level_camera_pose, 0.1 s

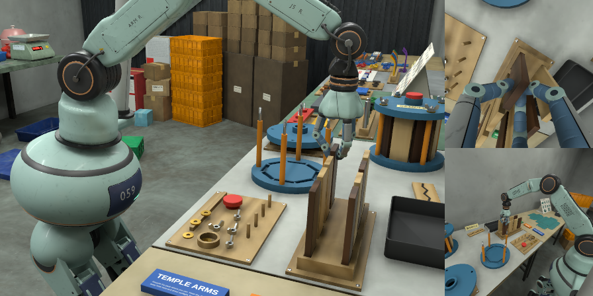R 261 356 966, -1 100 0, 93 1 -38, 5, tips 0 -16 145, 5 6 144, -5 6 143. Base. Camera 516, 0 33 94, 100 0 0
R565589492499600500593501462005t500500500i500500500m500500500 B500500500

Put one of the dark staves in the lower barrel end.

R565583492499600500592501461038t500534475i467478462m532478464
